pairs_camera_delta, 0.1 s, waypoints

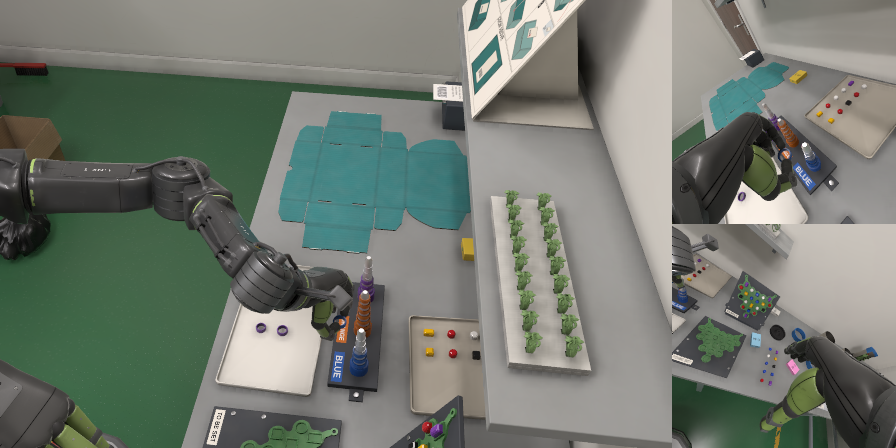R -278 223 600, -1 72 69, 95 22 -21, 96, tips 15 -12 123, 21 106 124, 4 106 125, -13 107 122, -28 104 102. L 7 159 968, 24 76 61, -42 64 -64, 8, tips 18 -29 107, 18 -61 108, 7 -44 69, -10 -41 61, -22 -40 55. Base. Camera 913, 1 -72 -69

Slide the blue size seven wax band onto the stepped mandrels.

R: position x=+0 y=+0 z=+0 rotation rx=+0.0 ry=+0.0 rz=-0.1 | L: position x=+30 y=+3 z=-7 rotation rx=+0.4 ry=-1.6 rz=-2.8 grip=-8 thumb thumb_x=+0 thumb_y=+0 thumb_z=+0 index index_x=+1 index_y=+4 index_z=-2 middle middle_x=+0 middle_y=+0 middle_z=+0 ring ring_x=+0 ring_y=+0 ring_z=+0 little little_x=+1 little_y=+1 little_z=+1 | base forward=+0 left=+1 turn_left=+0.0
